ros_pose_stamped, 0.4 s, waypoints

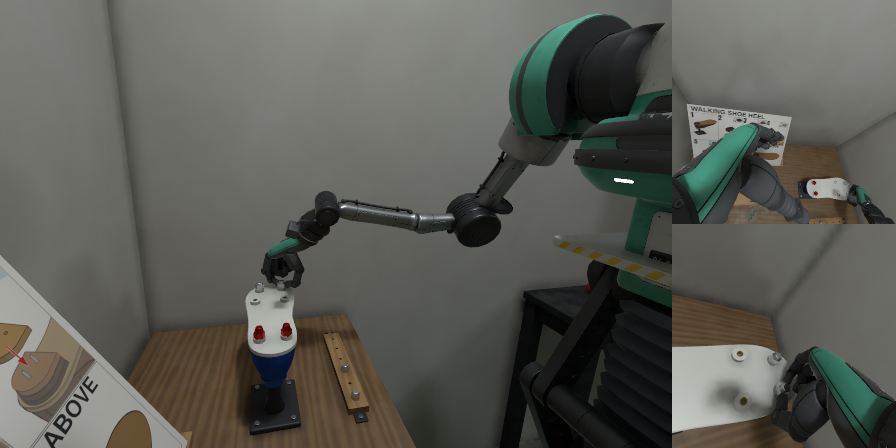R 469 -444 168, 0 1 -100, 78 -62 -1, 6, tips 18 31 106, 18 61 108, 6 43 73, -10 41 65, -21 39 59. L 498 29 646, -4 -73 -68, -93 -23 29, 96, tips 15 12 123, 21 -106 124, 4 -106 125, -13 -107 122, -28 -104 102. Base. Camera 514 262 494, -23 -94 -24, -97 23 2
right_pose: {position: {x: 0.4692, y: -0.4436, z: 0.1680}, orientation: {x: -0.901, y: -0.433, z: -0.001, w: 0.004}}
right_gripper: {position: 0.0057}
right_thumb: {thumb_x: 0.0179, thumb_y: 0.0314, thumb_z: 0.1058}
right_index: {index_x: 0.0182, index_y: 0.0610, index_z: 0.1076}
right_middle: {middle_x: 0.0064, middle_y: 0.0432, middle_z: 0.0731}
right_ring: {ring_x: -0.0096, ring_y: 0.0406, ring_z: 0.0650}
right_little: {little_x: -0.0215, little_y: 0.0392, little_z: 0.0586}
left_pose: {position: {x: 0.4980, y: 0.0295, z: 0.6457}, orientation: {x: 0.754, y: -0.521, z: 0.211, w: 0.340}}
left_gripper: {position: 0.0960}
left_thumb: {thumb_x: 0.0150, thumb_y: 0.0120, thumb_z: 0.1231}
left_index: {index_x: 0.0211, index_y: -0.1056, index_z: 0.1242}
left_middle: {middle_x: 0.0039, middle_y: -0.1062, middle_z: 0.1253}
left_ring: {ring_x: -0.0126, ring_y: -0.1069, ring_z: 0.1215}
left_little: {little_x: -0.0281, little_y: -0.1044, little_z: 0.1022}
base: {forward: 0.0000, left: 0.0000, turn_left: 0.000}

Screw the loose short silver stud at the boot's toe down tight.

right_pose: {position: {x: 0.4677, y: -0.4412, z: 0.1680}, orientation: {x: -1.000, y: -0.006, z: 0.001, w: 0.002}}
right_gripper: {position: 0.0000}
right_thumb: {thumb_x: 0.0184, thumb_y: 0.0375, thumb_z: 0.1033}
right_index: {index_x: 0.0193, index_y: 0.0528, index_z: 0.1041}
right_middle: {middle_x: 0.0064, middle_y: 0.0432, middle_z: 0.0688}
right_ring: {ring_x: -0.0096, ring_y: 0.0405, ring_z: 0.0607}
right_little: {little_x: -0.0200, little_y: 0.0391, little_z: 0.0543}
left_pose: {position: {x: 0.4987, y: 0.0298, z: 0.6455}, orientation: {x: 0.754, y: -0.521, z: 0.210, w: 0.340}}
base: {forward: 0.0003, left: -0.0001, turn_left: 0.000}
